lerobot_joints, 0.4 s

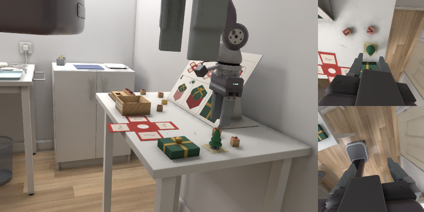R joints 33 4 23 133 0 21 -33, 263 -320 302, 0 0 -100, 0 -100 0, 94. L joints -19 72 8 67 0 34 19, 522 29 95, -1 0 -100, 0 -100 0, 47. Torso joints 859. Base. Camera 157 -604 313, 27 93 -27, 96 -26 8
{"right_j1.pos": 33.0, "right_j2.pos": 3.8, "right_j3.pos": 22.5, "right_j4.pos": 133.1, "right_j5.pos": 0.1, "right_j6.pos": 20.5, "right_j7.pos": -33.2, "right_grip.pos": 100, "left_j1.pos": -19.0, "left_j2.pos": 71.6, "left_j3.pos": 8.1, "left_j4.pos": 67.3, "left_j5.pos": 0.2, "left_j6.pos": 33.6, "left_j7.pos": 18.7, "left_grip.pos": 50, "t1.pos": 859.5, "forward.pos": 0.0, "left.pos": 0.0, "turn_left.pos": 0.0}

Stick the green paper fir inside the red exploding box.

{"right_j1.pos": 33.0, "right_j2.pos": 3.9, "right_j3.pos": 22.5, "right_j4.pos": 133.1, "right_j5.pos": 0.1, "right_j6.pos": 20.6, "right_j7.pos": -33.1, "right_grip.pos": 100, "left_j1.pos": -18.8, "left_j2.pos": 72.2, "left_j3.pos": 7.9, "left_j4.pos": 66.6, "left_j5.pos": 0.2, "left_j6.pos": 33.9, "left_j7.pos": 18.6, "left_grip.pos": 47, "t1.pos": 859.4, "forward.pos": 0.0, "left.pos": 0.1, "turn_left.pos": 0.0}
